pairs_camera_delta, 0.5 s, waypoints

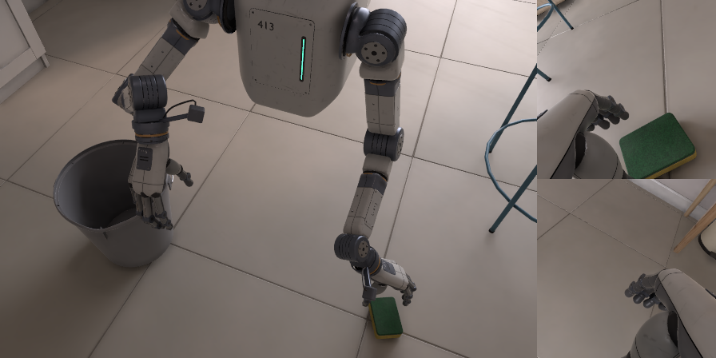R -180 46 841, 28 58 77, -34 81 -48, 85, tips 15 -3 124, 21 97 125, 4 97 125, -12 98 122, -28 98 106. L 290 301 1053, 2 75 66, -100 5 -3, 84, tips 15 3 125, 21 -94 126, 4 -97 125, -12 -97 122, -28 -98 106. Camera 1079, -1 -63 -78

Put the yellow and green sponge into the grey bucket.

R: position x=+0 y=+0 z=+1 thumb thumb_x=+0 thumb_y=+0 thumb_z=+0 index index_x=+0 index_y=-1 index_z=+0 middle middle_x=+0 middle_y=+0 middle_z=+0 ring ring_x=+0 ring_y=+0 ring_z=+0 | L: position x=+1 y=+30 z=+31 rotation rx=-0.3 ry=-0.1 rz=-0.1 grip=-9 thumb thumb_x=+0 thumb_y=-2 thumb_z=+0 index index_x=+0 index_y=+0 index_z=+0 middle middle_x=+0 middle_y=+3 middle_z=+0 ring ring_x=+0 ring_y=+3 ring_z=+0 little little_x=+1 little_y=+2 little_z=+1
